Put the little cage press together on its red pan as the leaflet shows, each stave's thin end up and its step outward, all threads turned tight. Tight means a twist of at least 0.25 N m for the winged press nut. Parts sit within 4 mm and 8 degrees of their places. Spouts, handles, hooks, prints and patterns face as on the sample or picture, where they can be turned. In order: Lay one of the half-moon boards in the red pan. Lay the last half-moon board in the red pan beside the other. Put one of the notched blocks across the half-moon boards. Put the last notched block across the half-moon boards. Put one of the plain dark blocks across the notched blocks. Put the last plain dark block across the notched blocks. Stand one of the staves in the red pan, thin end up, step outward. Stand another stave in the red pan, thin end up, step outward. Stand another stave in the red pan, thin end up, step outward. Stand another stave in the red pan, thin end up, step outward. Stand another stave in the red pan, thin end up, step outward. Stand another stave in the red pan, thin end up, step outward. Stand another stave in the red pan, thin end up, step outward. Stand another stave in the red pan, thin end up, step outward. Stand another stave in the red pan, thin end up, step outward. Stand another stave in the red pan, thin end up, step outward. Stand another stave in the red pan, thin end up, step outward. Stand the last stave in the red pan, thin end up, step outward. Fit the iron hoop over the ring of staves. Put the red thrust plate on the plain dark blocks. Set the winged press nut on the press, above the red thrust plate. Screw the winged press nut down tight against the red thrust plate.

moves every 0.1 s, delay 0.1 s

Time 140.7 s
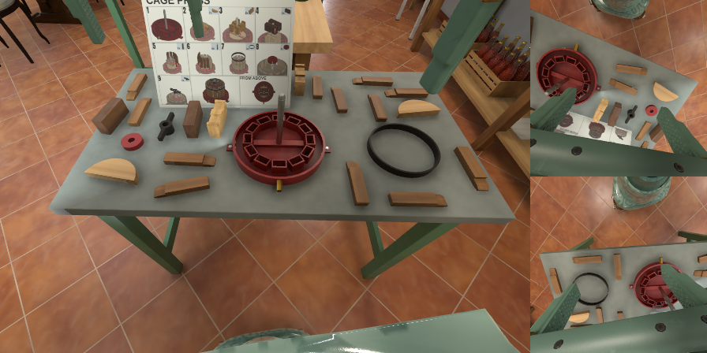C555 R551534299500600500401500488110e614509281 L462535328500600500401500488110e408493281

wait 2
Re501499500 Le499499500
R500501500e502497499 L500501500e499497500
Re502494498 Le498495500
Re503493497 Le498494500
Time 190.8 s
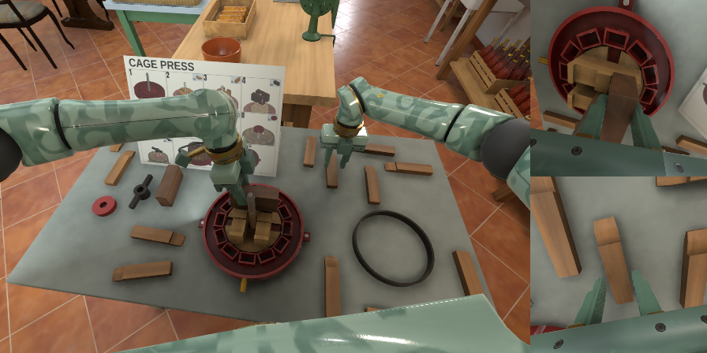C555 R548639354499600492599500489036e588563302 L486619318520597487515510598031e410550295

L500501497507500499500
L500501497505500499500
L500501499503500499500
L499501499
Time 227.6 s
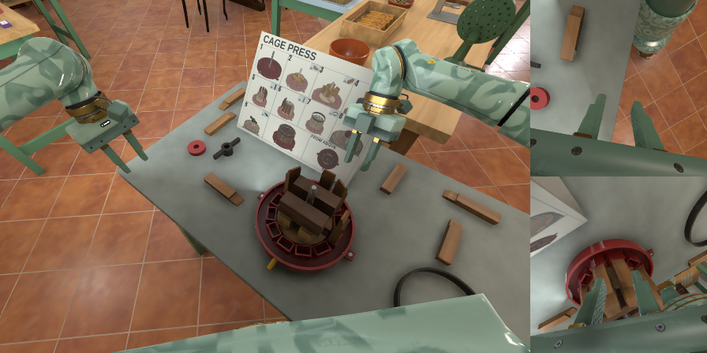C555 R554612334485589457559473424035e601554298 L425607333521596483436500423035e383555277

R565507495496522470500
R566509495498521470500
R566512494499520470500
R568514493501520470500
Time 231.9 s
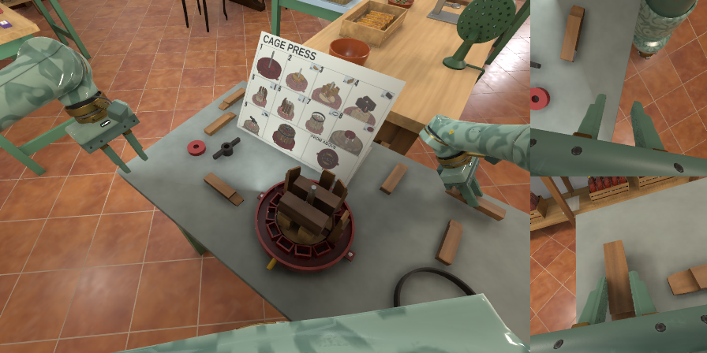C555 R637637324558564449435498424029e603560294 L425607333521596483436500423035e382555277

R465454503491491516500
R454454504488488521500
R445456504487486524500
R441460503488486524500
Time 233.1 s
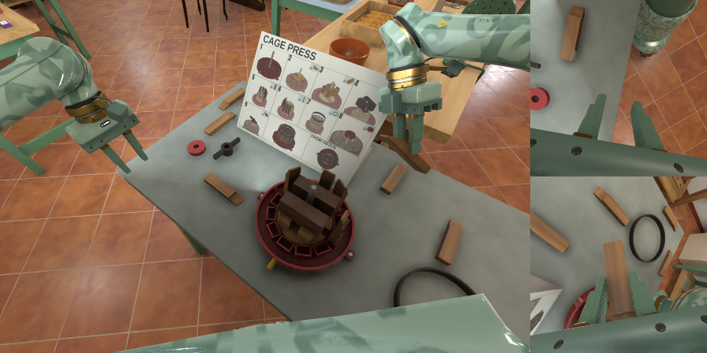C555 R569594330520581445526442423029e600531301 L425607333521596483436500423035e382555277

R434500513493475530500
R440510515494475530500
R447521516495475530500
R454531516496475530500
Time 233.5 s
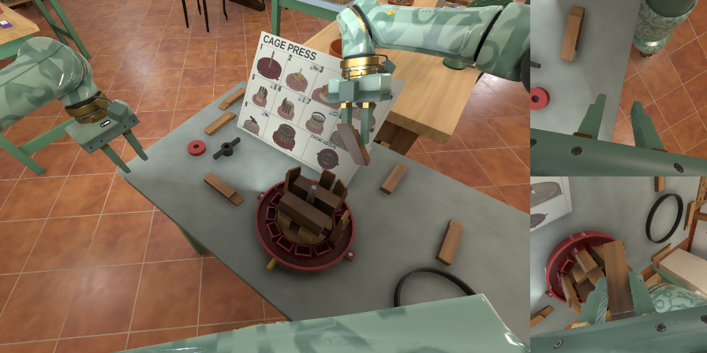C555 R544595336506581441571455446029e584534310 L425607333521596483436500423035e383555277

R461539513498475530500
R469541506499477527500
R477539498500481523500
R486531493500487516500
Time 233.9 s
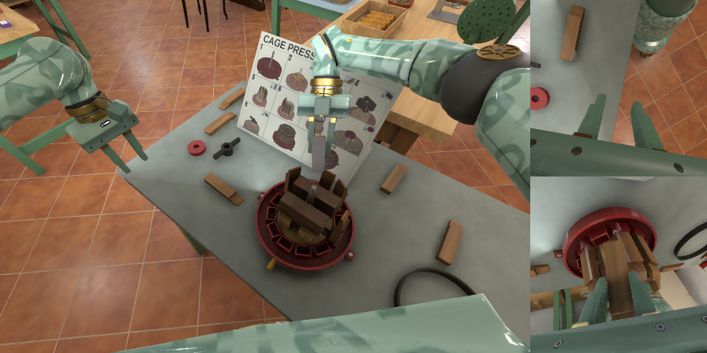C555 R529610340495579438596488476029e567545314 L425607333521596483436500423035e383555277

R492520491500493509500
R496509493500497504500
hold
hold
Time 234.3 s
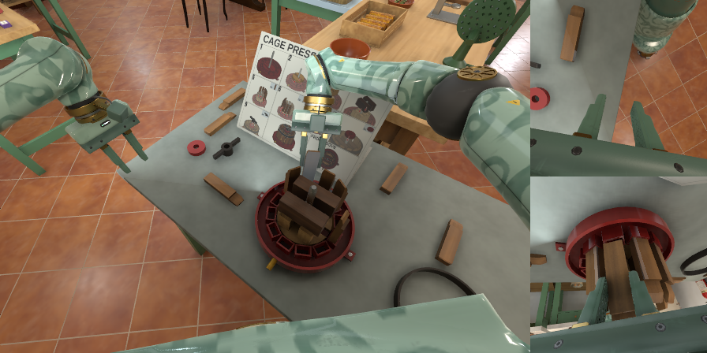C555 R526618337491578437599500486029e565551313 L425607333521596483436500423035e382555277

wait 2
R500502496
R500504492
R501506491501500501500
R501508493
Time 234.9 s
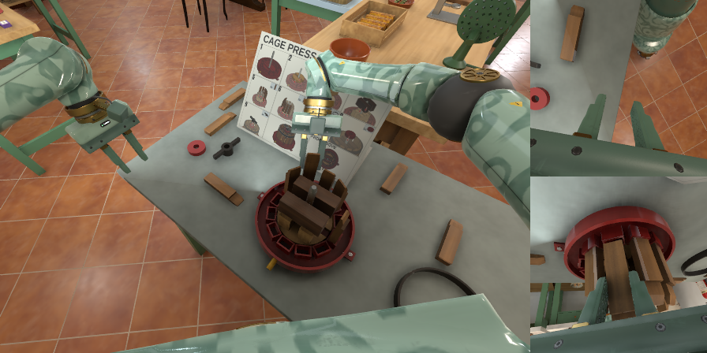C555 R526619336491578438599500486029e568552312 L425607333521596483436500423035e383555277

R500513496
R499517499
R500517500
R501514500
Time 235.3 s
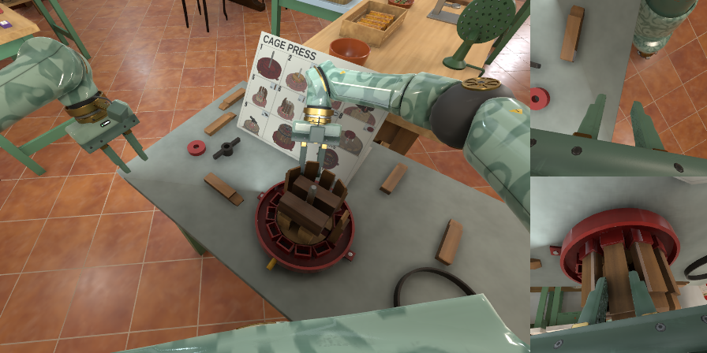C555 R526624334490578438599501485029e568555312 L425607333521596483436500423035e382555277

hold
R500503500
R500501500
hold
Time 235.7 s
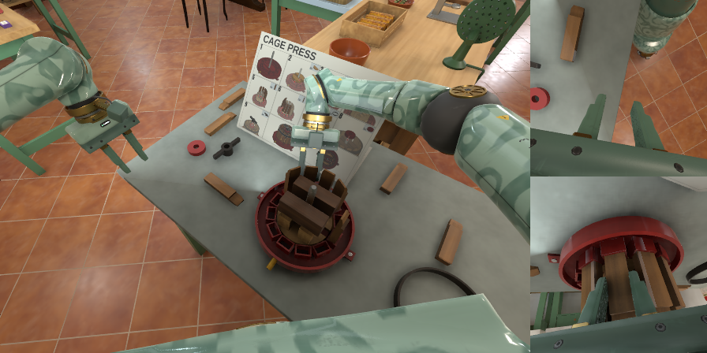C555 R526627334491578438599500485029e566557311 L425607333521596483436500423035e382555277

R500501500500500500510 L501500500500500500519
R500501500500500500506 L505503501501500501500
L512508503503500503500
R501498500 L525516506505500506500
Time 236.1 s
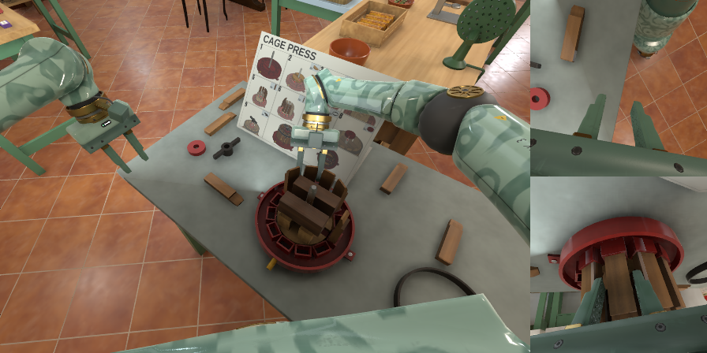C555 R526628334491578438599500485037e565557311 L426608334521596484436500423035e383555277

R501495502 L537525509507500508500
R501490507 L548532511507501510500
R502485511501501500500 L552536512508501510500
R504477512503502498500 L552538513508500509500
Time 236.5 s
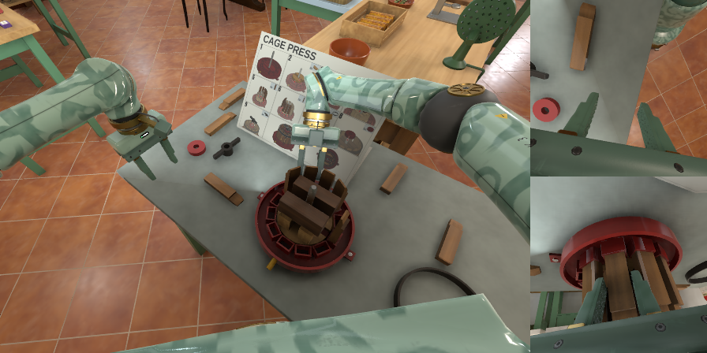C555 R526626336491578438599500485035e565556312 L440617337510599491436500423054e392560283

R509471509505504496500 L549538512508500508500
R517467500509508494500 L541535509507501508500
R527466491512512492500 L531530507506501507500
R540471485515515491500e572484478 L520522504505500504500
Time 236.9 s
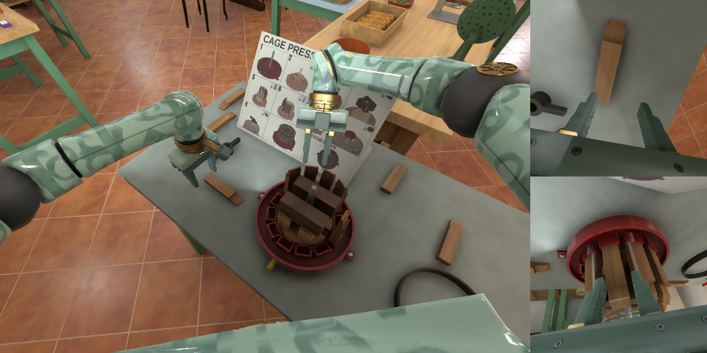C555 R531613338491584447597496477035e580546310 L461634341496600502435499424054e414569290

R551479484516516491500 L511514502503500502500
R558492491515516493500 L503507501
R562502500513515494500
R564512509511513495500
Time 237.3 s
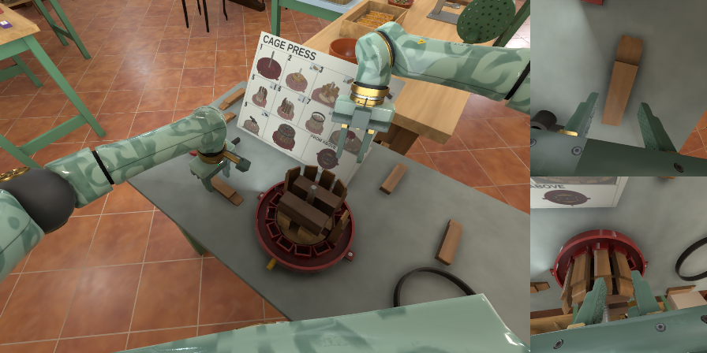C555 R552607334492595469589492454035e606542296 L465640343494600506435500424054e417571290

R563519515510512496500
R558527518509510497500
R554534520509510497500
R546541518508508498500
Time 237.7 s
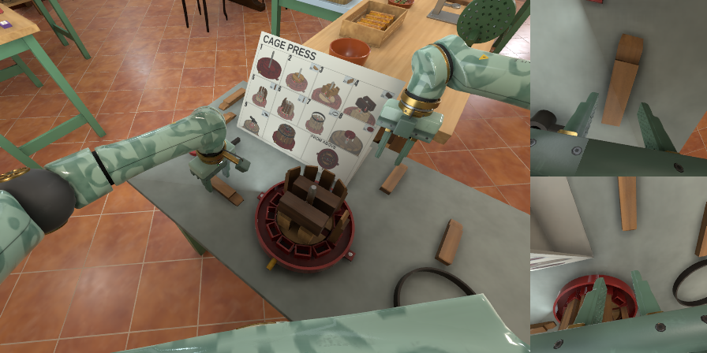C555 R574614339493598482581495441035e614544288 L465640343494600506435500424054e417571290

R537545516507507498500
R525544511505505499500
R514540507504503499500
R506529503
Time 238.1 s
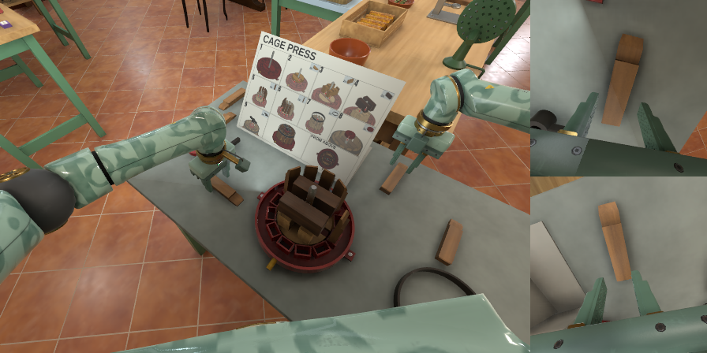C555 R590631345494599491574499432035e615551285 L465640343494600506435500424054e417571290

R502517501
R500508501
hold
hold
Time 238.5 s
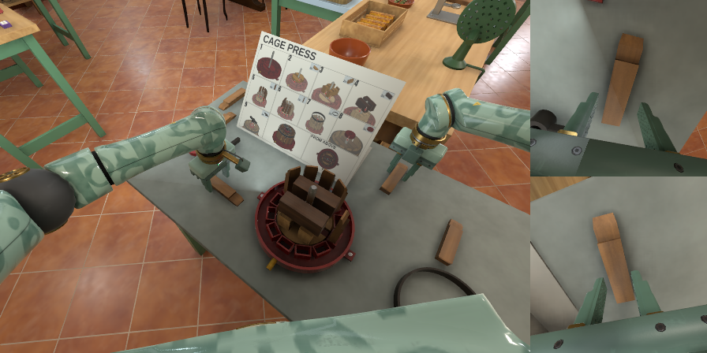C555 R592640346494600493573500432035e613555286 L465640343494600506435500424054e417571290

hold
hold
R500501499500500500519
R499503499
R499509498
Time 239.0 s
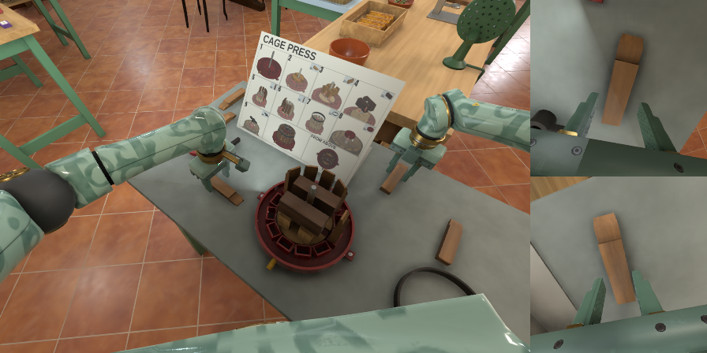C555 R592640346494600494573500432052e613555286 L465640343494600506435500424054e417571290

R499513497
R499513498501499500500
R499510499
hold
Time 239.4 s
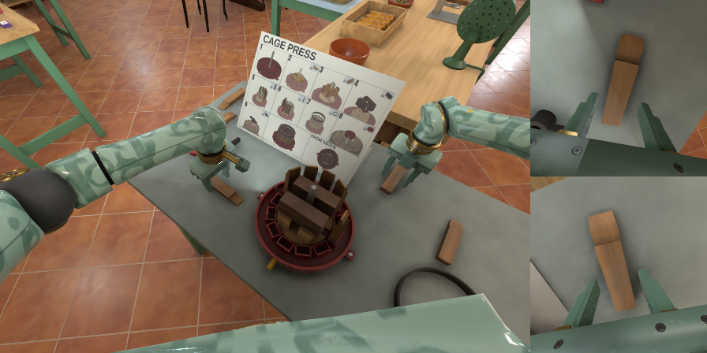C555 R592645345494600494574500432054e612557286 L465640343494600506435500424054e417571290

hold
hold
hold
R500500499500500500460
R500500500500500500460
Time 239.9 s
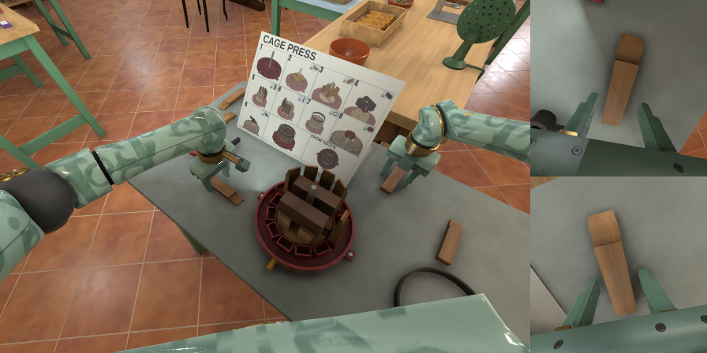C555 R592646345494600494574500433048e612558286 L465640343494600506435500424054e417571290

R500500500500500500460
R500499500500500500490
R500499499500500500490
R500498499500500500490
R500497499
